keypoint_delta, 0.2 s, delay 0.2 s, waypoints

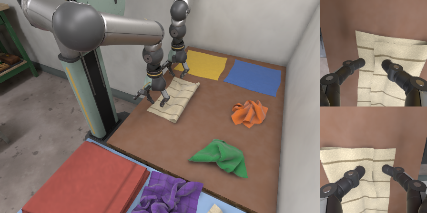R -24 575 615, 3 100 -2, -89 4 45, 27, tips 0 -23 145, 23 100 131, 0 21 147, -23 102 129. L 82 576 825, 4 100 -2, 89 -5 -45, 27, tips 0 23 145, 23 -103 129, 0 -22 146, -23 -102 129. Base. Camera 1429, -1 70 71, 100 2 0

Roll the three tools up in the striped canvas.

R501500530494500502502500498t500501500i500502498m500501500r500500500 L481500485494500502502500498t500500500i500500500m500500500r500500500 B500500500
